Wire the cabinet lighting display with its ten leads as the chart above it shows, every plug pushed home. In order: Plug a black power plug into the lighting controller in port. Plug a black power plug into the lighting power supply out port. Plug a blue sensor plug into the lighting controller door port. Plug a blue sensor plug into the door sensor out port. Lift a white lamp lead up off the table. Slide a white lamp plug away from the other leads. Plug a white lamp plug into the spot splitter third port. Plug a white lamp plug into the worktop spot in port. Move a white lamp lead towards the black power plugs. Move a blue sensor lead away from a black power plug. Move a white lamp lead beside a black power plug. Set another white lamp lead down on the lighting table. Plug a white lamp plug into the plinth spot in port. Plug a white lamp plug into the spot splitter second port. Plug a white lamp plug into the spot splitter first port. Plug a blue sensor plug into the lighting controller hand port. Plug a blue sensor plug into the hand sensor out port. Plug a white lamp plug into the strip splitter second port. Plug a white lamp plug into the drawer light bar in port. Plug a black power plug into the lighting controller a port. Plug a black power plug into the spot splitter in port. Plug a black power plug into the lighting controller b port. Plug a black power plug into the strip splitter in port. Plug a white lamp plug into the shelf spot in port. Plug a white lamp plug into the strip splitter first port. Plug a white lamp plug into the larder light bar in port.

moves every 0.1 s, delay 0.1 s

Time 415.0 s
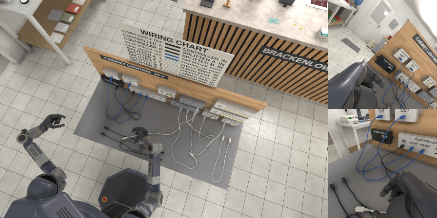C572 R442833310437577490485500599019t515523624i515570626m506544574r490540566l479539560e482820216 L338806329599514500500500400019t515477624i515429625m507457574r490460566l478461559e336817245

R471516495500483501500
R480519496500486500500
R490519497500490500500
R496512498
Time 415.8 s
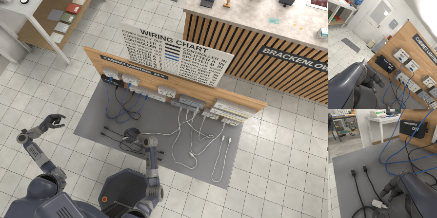C572 R432842308440577476463500593019t515523624i515570626m506544574r490540566l479539560e483818221 L338806329599514500500500400019t515477624i515429625m507457574r490460566l478461559e336817245

Rt500504500i500496499
R498502501500502500500t501505499i501493498
R495505502500504500500t500503500i500496500
R496507501501504500500t500504500i500497500
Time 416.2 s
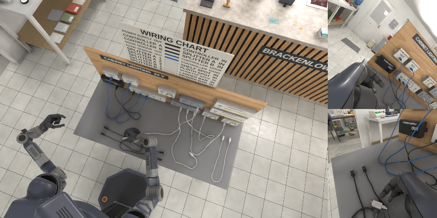C572 R431843309440577478466500594012t515527624i515565625m506544574r490540566l479539560e482818221 L338806329599514500500500400019t515477624i515429625m507457574r490460566l478461559e336817245

R499507500501503500500t500502501i500498501
R500507499t500499500i500499500
R500508498t500507498i501491498m500500499r500500499l500500499
R501506499t500501500i500499500m500500501r499500500l501500500
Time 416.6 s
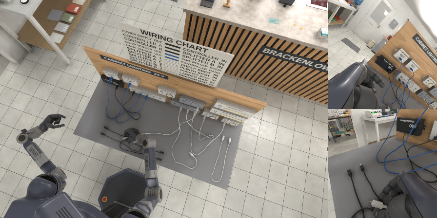C572 R430847310439577480468500595009t515529624i516563625m506544574r490540566l479539559e481819219 L338806329599514500500500400019t515477624i515429625m507457574r490460566l478461559e336817245

R501504499t501508498i501493498m500500499r500500499l500500499
R500502499t501512497i501490497m500500497r500500497l500500497
Rt499498501i499503501m500500501r500500501l500500501
R500501499m500500501l500500501
